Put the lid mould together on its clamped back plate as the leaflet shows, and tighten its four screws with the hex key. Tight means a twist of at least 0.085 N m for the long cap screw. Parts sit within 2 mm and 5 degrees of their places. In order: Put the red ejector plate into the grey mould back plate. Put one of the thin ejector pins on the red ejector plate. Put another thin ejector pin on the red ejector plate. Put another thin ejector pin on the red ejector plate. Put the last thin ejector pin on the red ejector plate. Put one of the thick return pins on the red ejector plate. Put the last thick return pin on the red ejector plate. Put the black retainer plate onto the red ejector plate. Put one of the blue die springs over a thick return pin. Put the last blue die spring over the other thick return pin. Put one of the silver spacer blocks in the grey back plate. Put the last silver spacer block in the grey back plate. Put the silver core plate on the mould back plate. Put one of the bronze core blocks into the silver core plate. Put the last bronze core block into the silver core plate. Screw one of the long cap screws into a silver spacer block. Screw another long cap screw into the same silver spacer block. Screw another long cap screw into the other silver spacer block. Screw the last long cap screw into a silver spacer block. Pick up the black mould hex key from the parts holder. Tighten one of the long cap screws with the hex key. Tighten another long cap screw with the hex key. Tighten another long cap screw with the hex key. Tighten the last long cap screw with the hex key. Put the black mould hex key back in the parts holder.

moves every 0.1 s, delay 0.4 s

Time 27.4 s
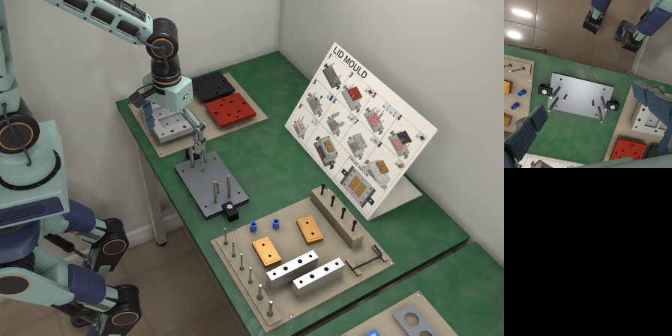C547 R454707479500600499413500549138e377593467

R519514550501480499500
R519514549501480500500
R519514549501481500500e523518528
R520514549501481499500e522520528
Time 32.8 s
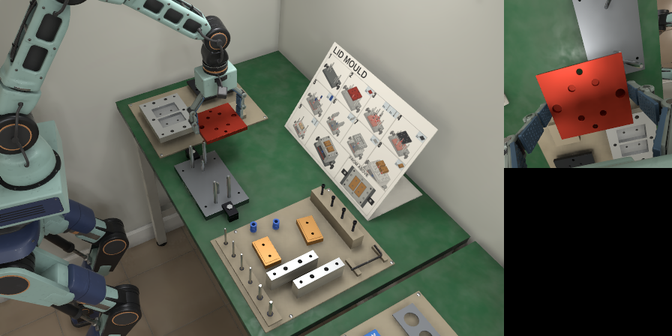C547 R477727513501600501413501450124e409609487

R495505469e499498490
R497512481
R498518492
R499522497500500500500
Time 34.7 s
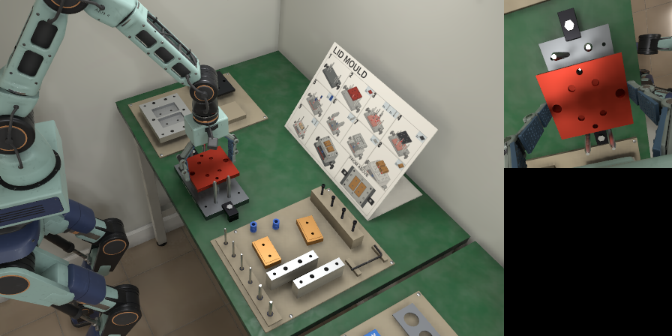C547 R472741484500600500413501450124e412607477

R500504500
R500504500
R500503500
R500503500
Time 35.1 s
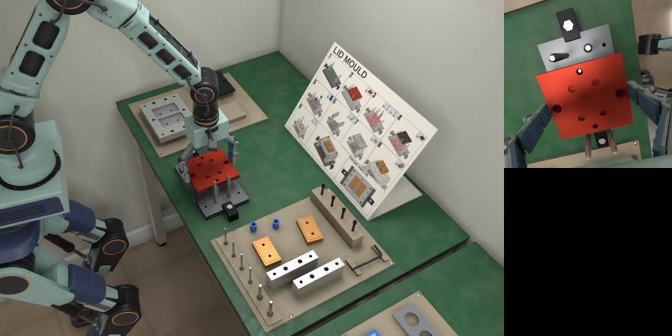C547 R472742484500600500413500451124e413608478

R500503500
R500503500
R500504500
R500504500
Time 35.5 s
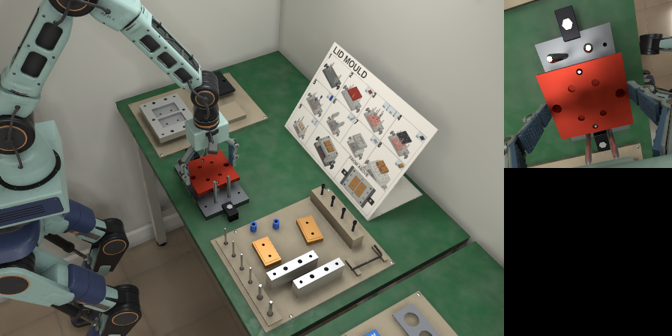C547 R473745484500600500413500451124e414609478

R500504500
R500503500
R500503500
R499503500
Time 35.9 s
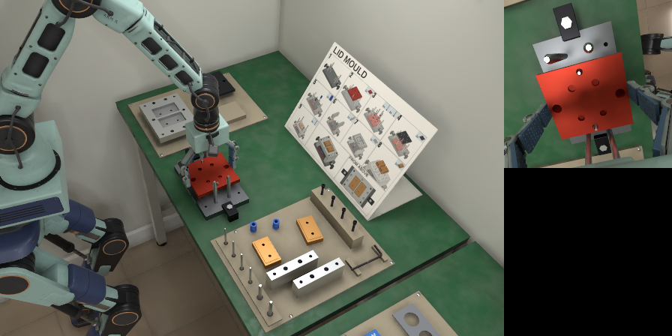C547 R473747484500600500413500451124e416610478

R500504500
R500504500
R500504500
R500503500
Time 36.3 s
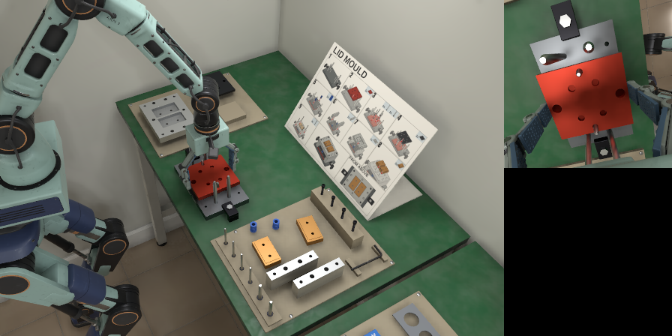C547 R473749484500600500413500451124e417611478

R500503500
R500503500
R500504499
R500505500
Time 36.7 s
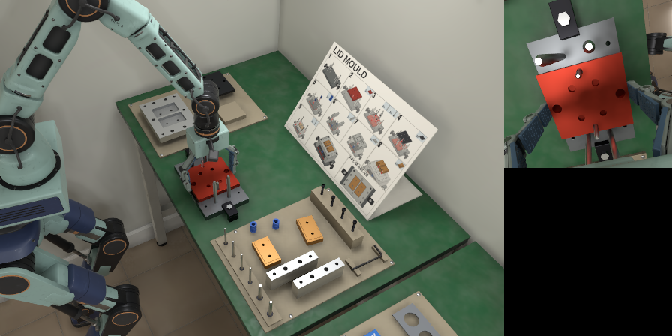C547 R473751484500600500413500451124e418613479

R500499500
hold
hold
hold
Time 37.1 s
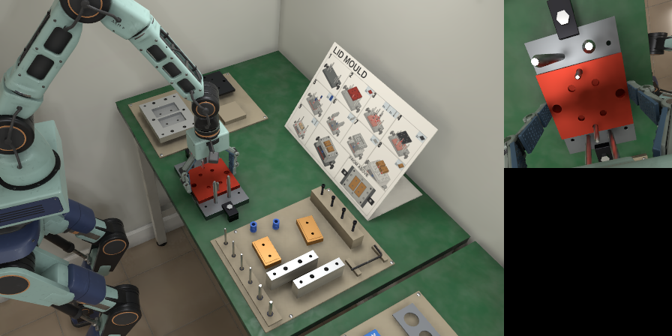C547 R473752484500600500413500451124e419613479

hold
hold
R500500500500500500514
hold
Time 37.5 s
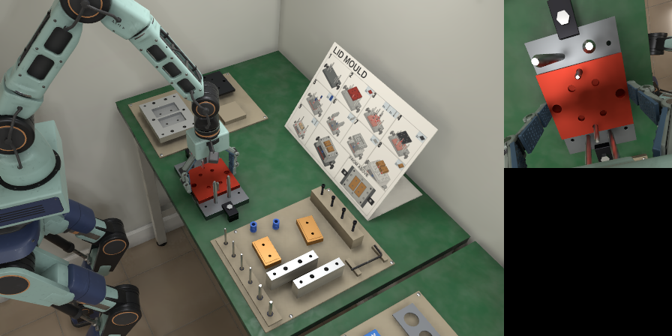C547 R473752484500600500413500451124e419613479

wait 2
R499500500
R499495500
R500489500
R500478500
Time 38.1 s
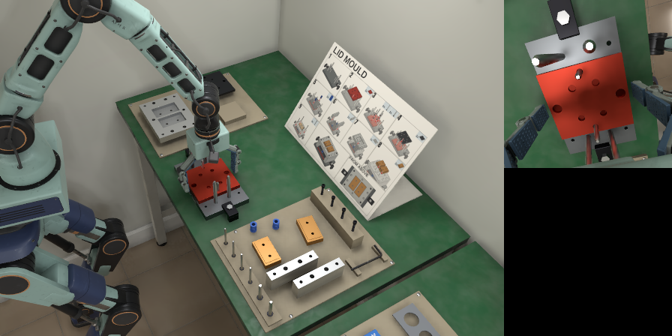C547 R473752484500600500413500451138e419613479

R500469500
R500463500
R501462500
R501467500
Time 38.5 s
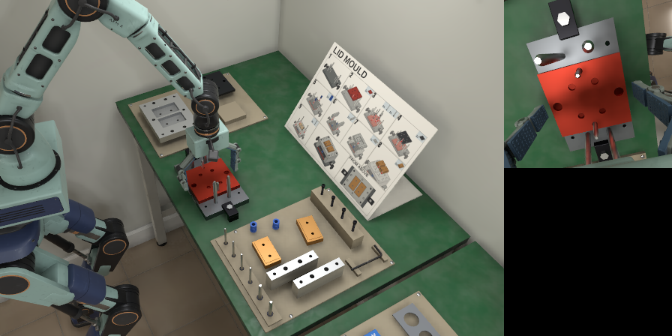C547 R472750484500600500413500451138e418612478

R500475500
R500483500
R500490500
R500496500
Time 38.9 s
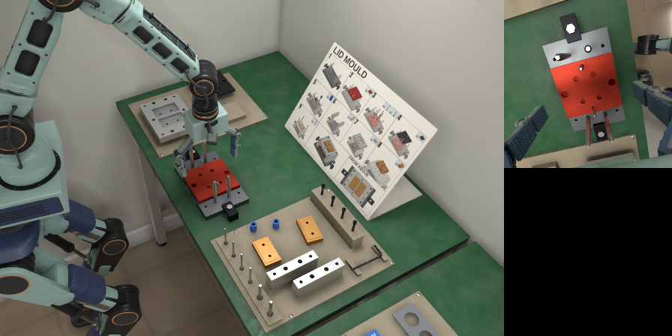C547 R473735484501600500413501451138e408605476

R500499500
hold
hold
R501498495500500500460
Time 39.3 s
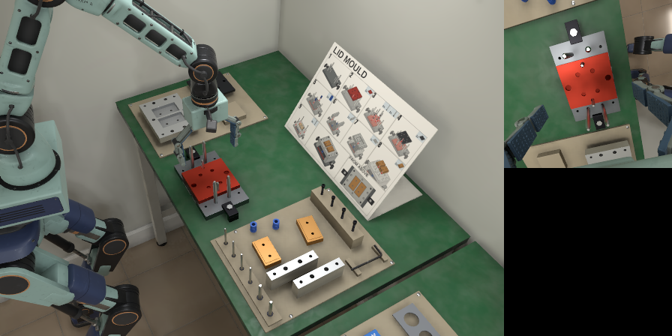C547 R472726484501600500413500451138e404602474

R503496488500501500460
R506495476500503500460
R509496464500506500460
R512498454500509500460
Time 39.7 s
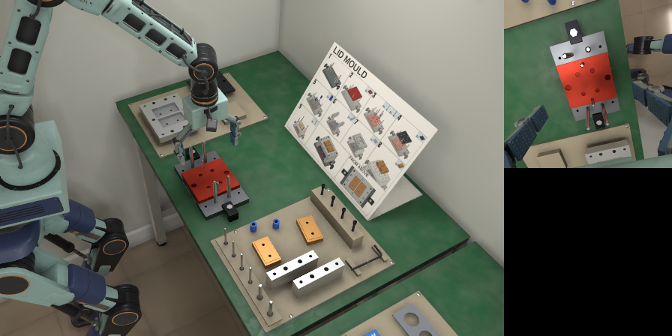C547 R473726484500600500413500451138e404602474

R513500449501512500460
R513501446501513500460e513506488
R513501446500513500460
R513503450499512500460
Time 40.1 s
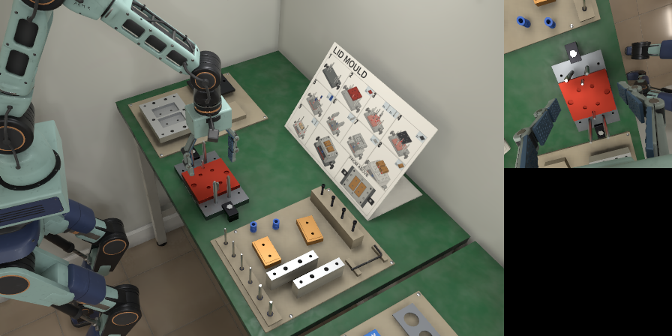C547 R476724472500600500410500456098e404602471

R511506455500510499461
R508512465500507499500
R506517476
R504516488499501500500
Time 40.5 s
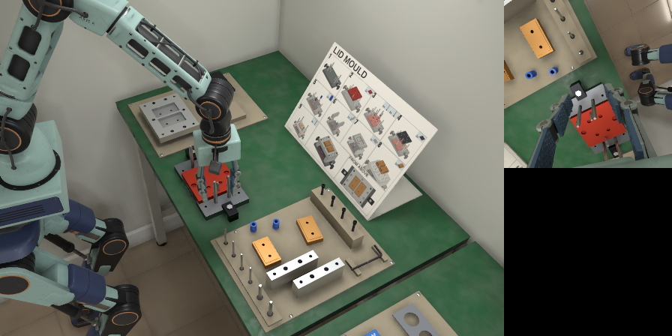C547 R482724448500600501403500474052e410605465

R501511496
R499506500
hold
hold
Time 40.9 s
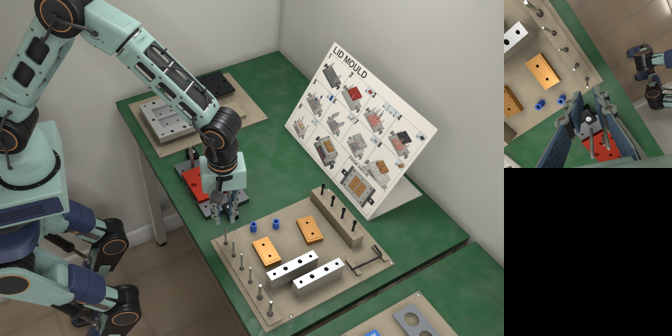C547 R485730435500600501402500483021e417609459

hold
R500504499
R500509499
R500514499499500499500
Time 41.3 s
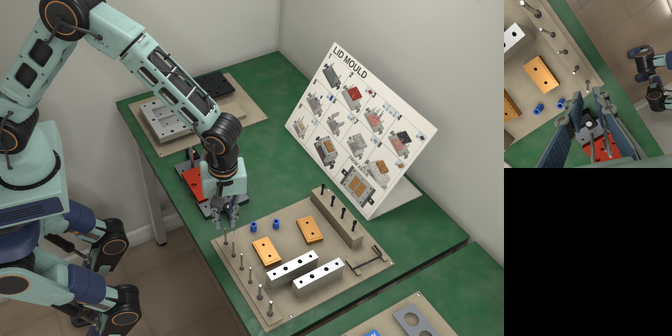C547 R485733434500600500401500483021e419611459

R500516500
R500514500
R500509500
R500504500
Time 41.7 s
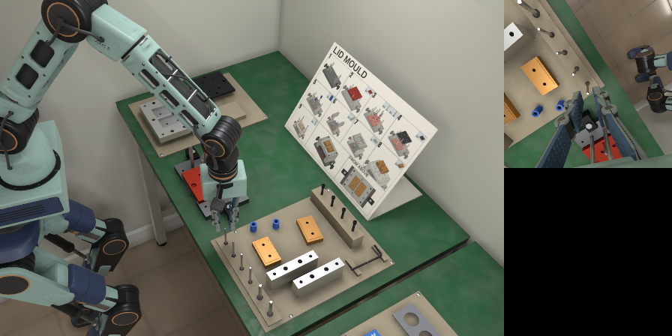C547 R485735434501600500401501483021e420611459

hold
hold
hold
R500500500500501500479
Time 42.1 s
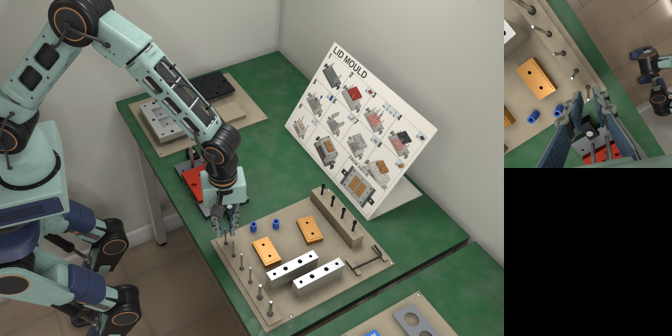C547 R485740434501600499401501483021e422613458

hold
hold
hold
hold
hold
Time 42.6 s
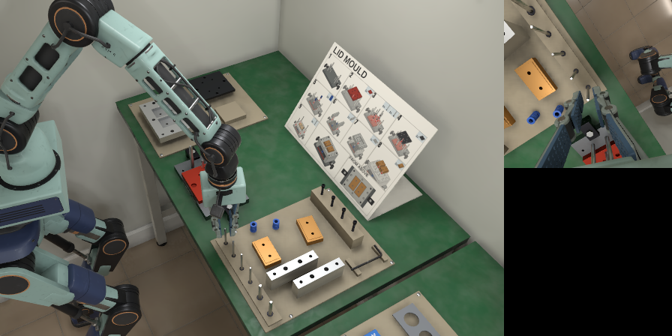C547 R485740434501600499401501484018e422613458

R500497500
R500493500
R500485500
R500476500
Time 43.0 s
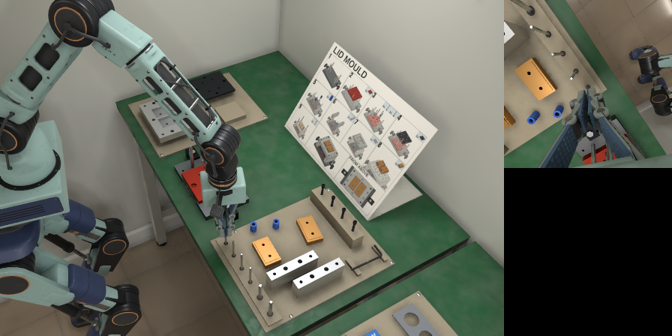C547 R485740434501600499401501484004e422614458

R500467501
R501460500
R500462500
R500468501
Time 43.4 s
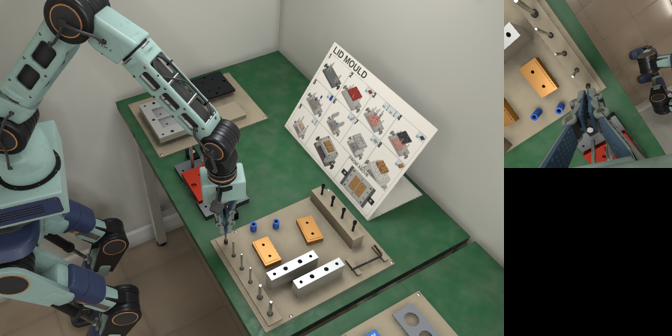C547 R485736434502600499401501484004e420612459

R499475508
R497483519
R493491532
R491496542e487493517
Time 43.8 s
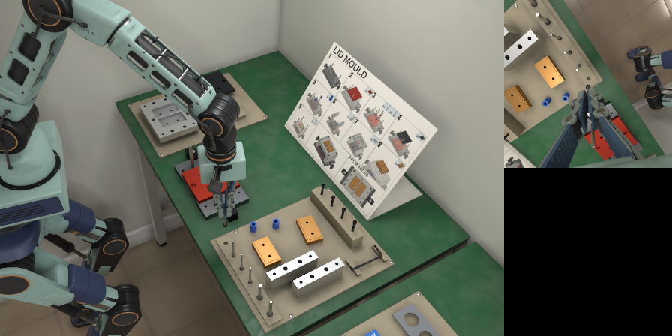C547 R485719434502600499401502484004e413607459

R491498548
R491499550
R490500551
R489500552501499501500
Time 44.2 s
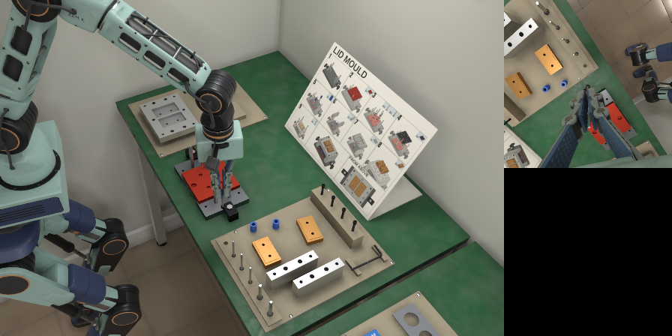C547 R483713444502600499401501484004e407603462

R490500549
R491501548
R492503544
R493504536500500500500
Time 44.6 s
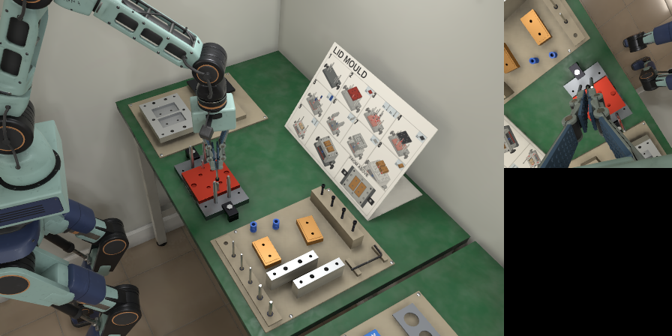C547 R478713466501600499401501484004e401601469

R495509526
R497516514
R498524506
R500531502
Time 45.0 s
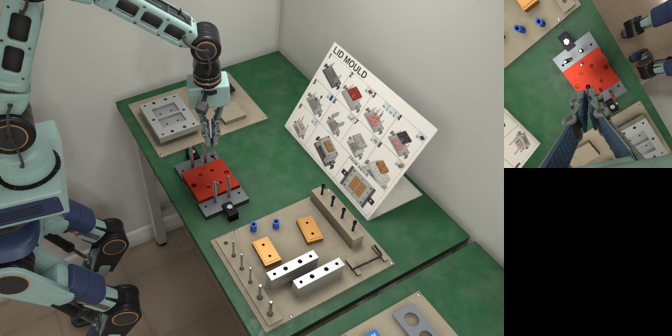C547 R474713487501600500401501483004e399600474

R500533500
R500528499
R500519500
R500512500
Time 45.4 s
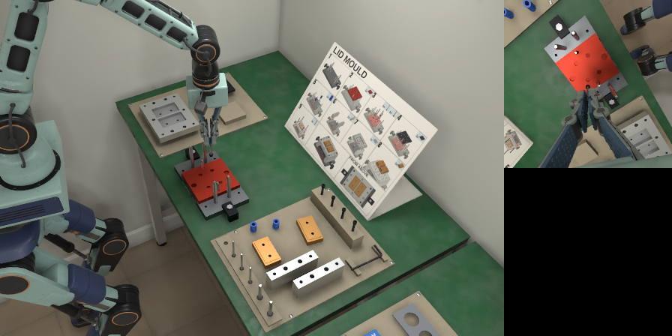C547 R473722492501600500401501483004e401602477

R500506500
hold
R500500500
hold
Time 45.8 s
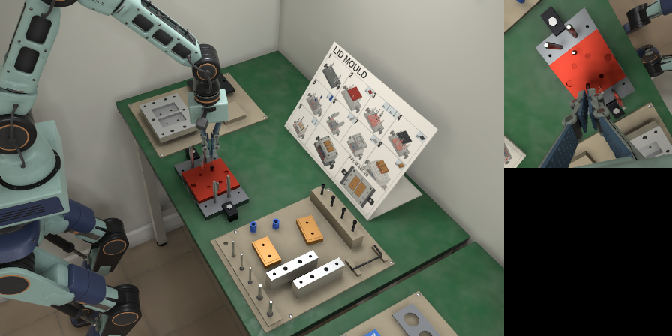C547 R473732492501600500401501483004e407605480

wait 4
R500501500
R500503500
R499504500
R500504499
R500504499
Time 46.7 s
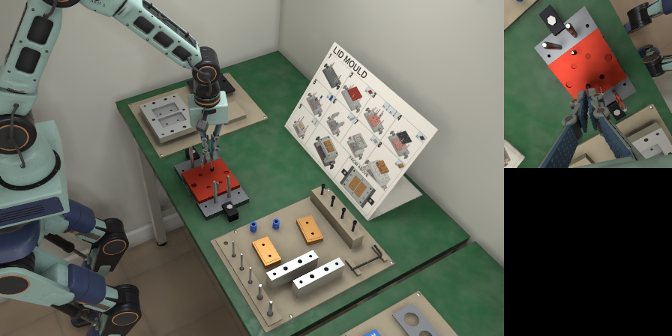C547 R473734492501600500401501483004e408606480

R500504500
R500503500
R500503500
R500500500
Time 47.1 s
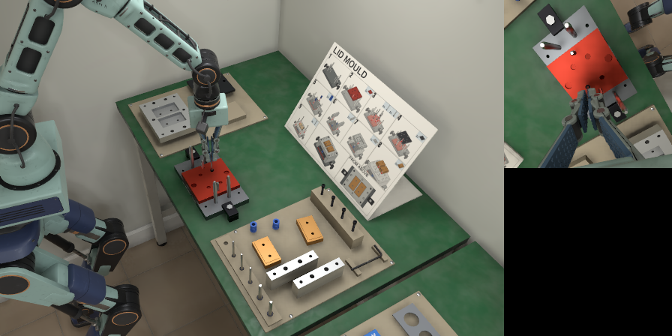C547 R473735492501600500401501483004e409606480

hold
hold
hold
hold
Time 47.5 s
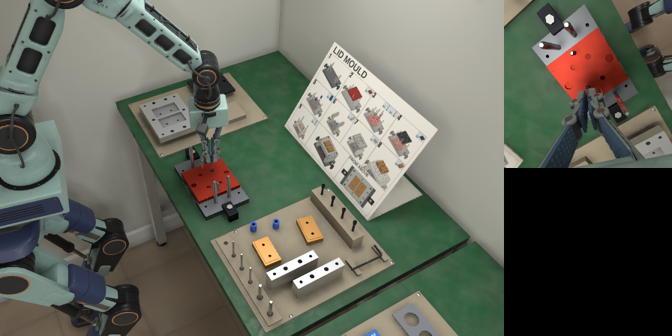C547 R473736492501600500401501483004e409607480

hold
R500500500500500500514
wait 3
R500497500
R500492500
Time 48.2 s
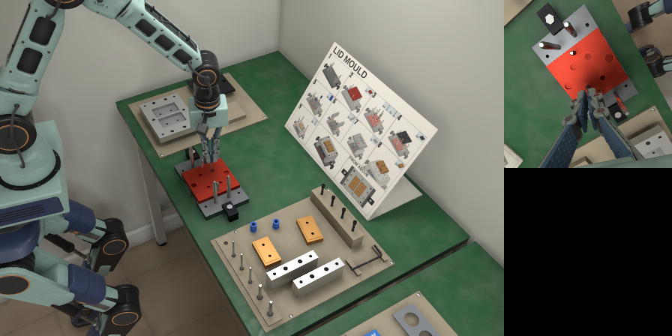C547 R473736492501600500401501483005e409607480

R500485500
R500478499
R502477494
R505482483
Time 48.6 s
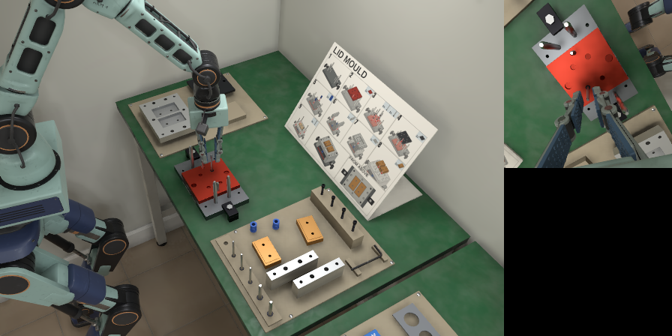C547 R473736492501600500401501483020e409606480

R508490469
R510495457
R512498451
R513500448
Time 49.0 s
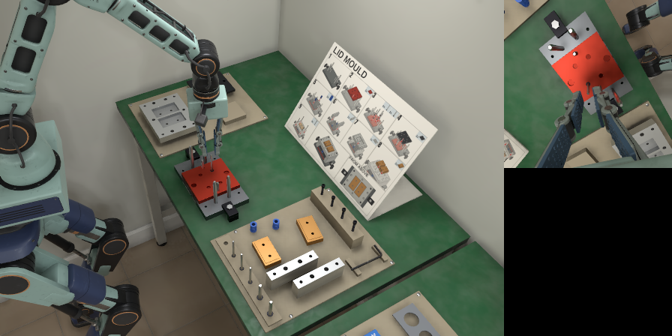C547 R473727491501600500401501483020e405603478

R513500447
R513500446
R514500447500500500500
R513500447
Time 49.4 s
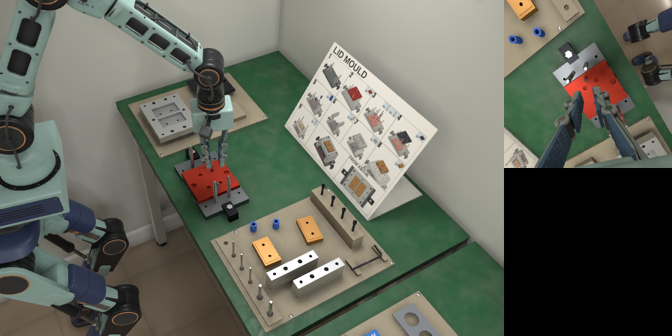C547 R478724474501600500401501483020e406603472

R512502449e515510484
R512504451e516512485
R510509459
R508515470
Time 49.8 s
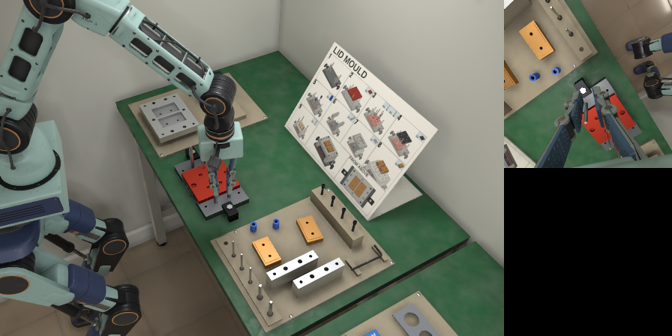C547 R484724450501600500401501483020e411606463

R505517483
R502513493
R500508497
R500504500
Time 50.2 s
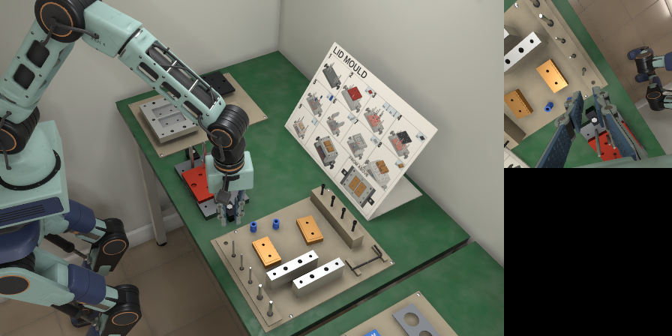C547 R489726429500600500401500483020e418611456

hold
hold
hold
R500504500
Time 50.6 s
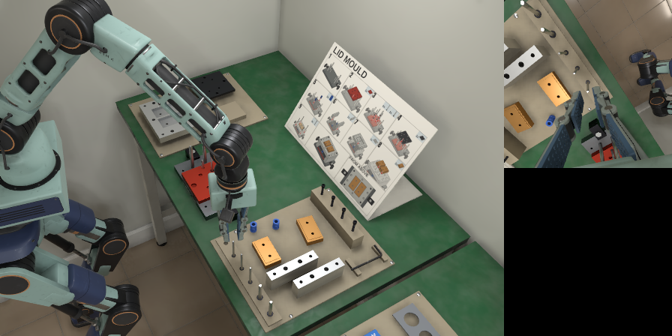C547 R490732425500600500401500483020e422614453

R499509500
R499515500
R500517500
R500515500
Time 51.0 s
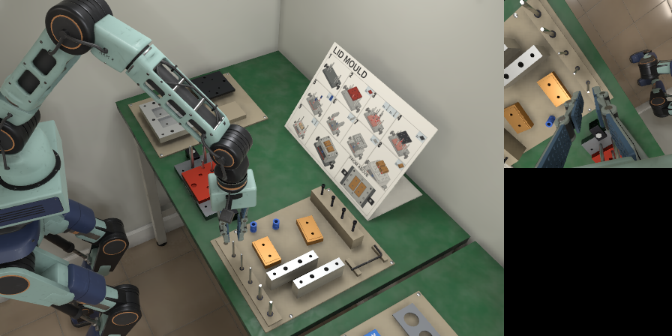C547 R490732425501600500401501483020e422614453

R499509500
R500504500
hold
hold
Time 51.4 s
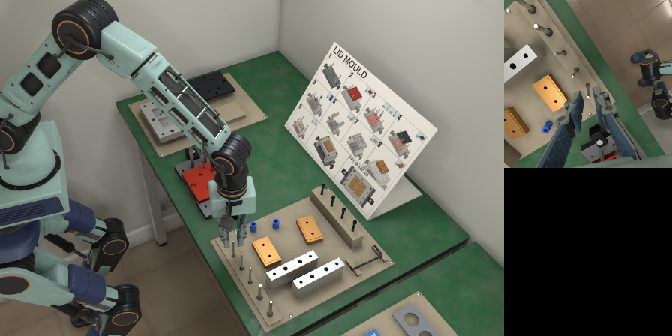C547 R490739425501600500401500483020e425616453

hold
R500499500500500500480
hold
R500500499
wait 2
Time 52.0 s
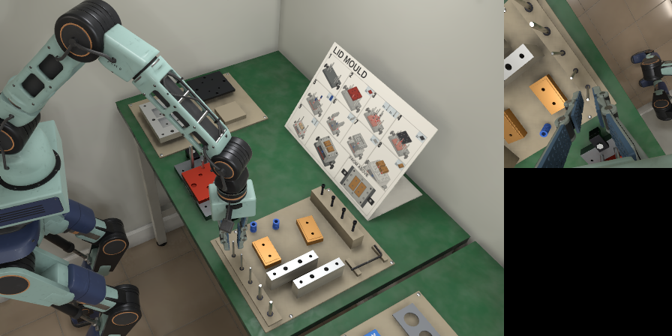C547 R490740425501600500401501483020e426617452

hold
R500499500
R500495500
R500489500
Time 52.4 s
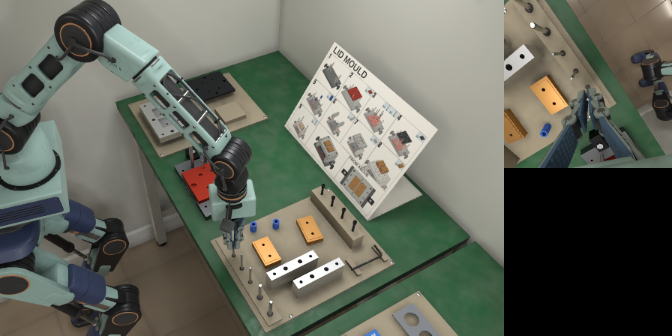C547 R490740425501600500401501483004e426617452

R500479500
R500468500
R500461500
R500459500
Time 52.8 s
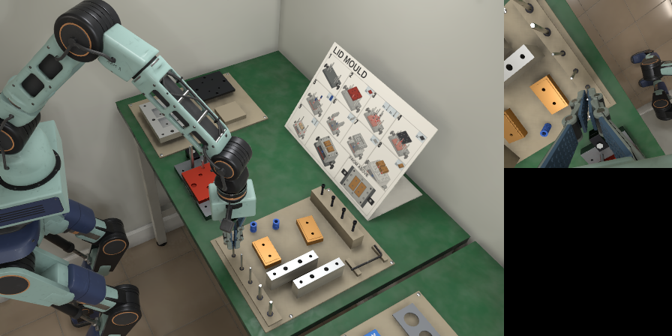C547 R490739425501600500401501483004e425617452

R500465502
R498473507
R494482518
R488489531
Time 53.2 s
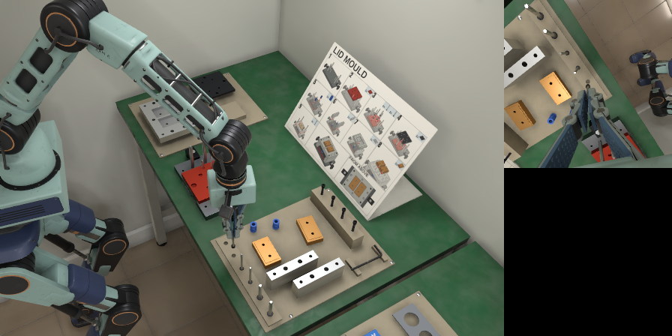C547 R490727425501600500401501483004e420612453

R484494542
R481497548
R480500551
R481500551e482491517
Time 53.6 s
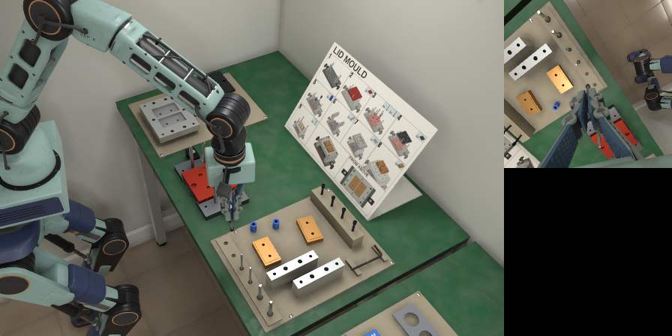C547 R489714428501600500401501483004e413607455

R480500552e482492516
R480500550e483493513
R481500550
R481500549
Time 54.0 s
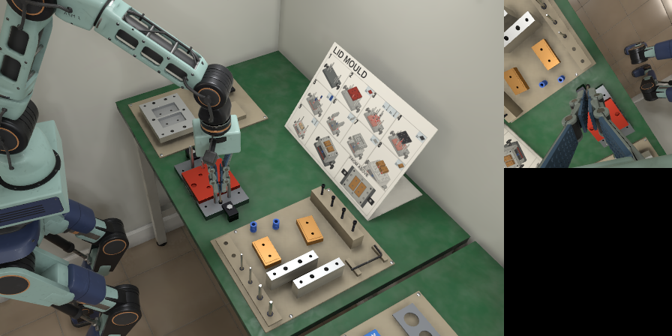C547 R481713448501600499401501483004e404602462

R483502543
R486505535
R491511524
R495518514
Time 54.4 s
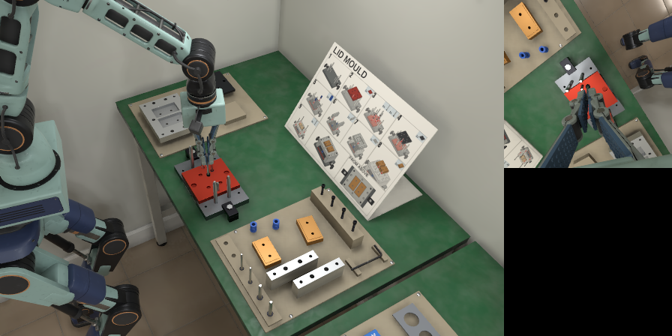C547 R472713471501600499401501483004e396598469

R498527506
R499534502
R500531500
R500526499
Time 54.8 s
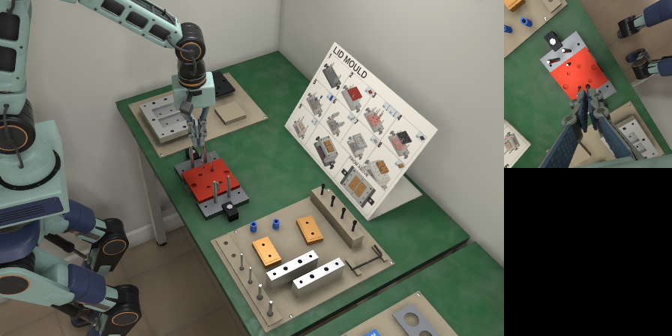C547 R466715486501600499401501483004e393598472

R500517499
R500510500
R500504500
hold
